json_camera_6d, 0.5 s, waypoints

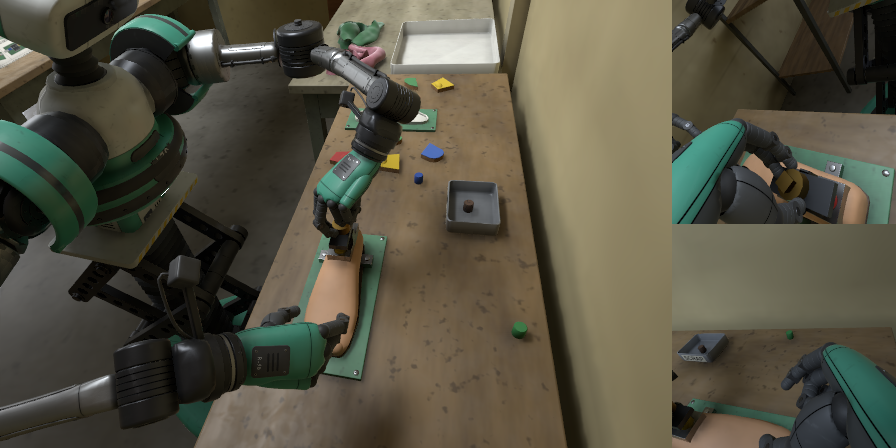R -25 123 525, 25 -9 96, 97 8 -24, 33, tips 15 14 124, 15 79 126, 6 44 74, -10 40 66, -21 40 59. L 10 -3 687, 10 72 69, 84 -44 33, 28, tips 16 -25 124, 26 -67 126, 7 -68 126, -10 -43 56, -22 -42 51. Base. Camera 595, -11 -71 -70
{"right": {"position": [-0.025, 0.123, 0.525], "rotation": [0.060, -0.992, -0.107, 0.967, 0.084, -0.241], "gripper": 0.033, "thumb": [0.015, 0.014, 0.124], "index": [0.015, 0.079, 0.126], "middle": [0.006, 0.044, 0.074], "ring": [-0.010, 0.040, 0.066], "little": [-0.021, 0.040, 0.059]}, "left": {"position": [0.010, -0.003, 0.687], "rotation": [-0.538, -0.539, 0.648, 0.836, -0.437, 0.332], "gripper": 0.028, "thumb": [0.016, -0.025, 0.124], "index": [0.026, -0.067, 0.126], "middle": [0.007, -0.068, 0.126], "ring": [-0.010, -0.043, 0.056], "little": [-0.022, -0.042, 0.051]}, "base": [0.000, 0.000, 0.000]}

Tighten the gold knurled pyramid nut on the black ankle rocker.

{"right": {"position": [-0.025, 0.122, 0.525], "rotation": [0.060, -0.993, -0.106, 0.967, 0.084, -0.241], "gripper": 0.033, "thumb": [0.015, 0.013, 0.124], "index": [0.015, 0.079, 0.126], "middle": [0.006, 0.044, 0.074], "ring": [-0.010, 0.040, 0.065], "little": [-0.021, 0.040, 0.059]}, "left": {"position": [0.008, -0.005, 0.686], "rotation": [-0.991, 0.130, 0.016, -0.079, -0.691, 0.718], "gripper": 0.042, "thumb": [0.015, -0.019, 0.124], "index": [0.024, -0.076, 0.125], "middle": [0.007, -0.075, 0.125], "ring": [-0.010, -0.041, 0.062], "little": [-0.021, -0.039, 0.055]}, "base": [0.000, 0.000, 0.000]}
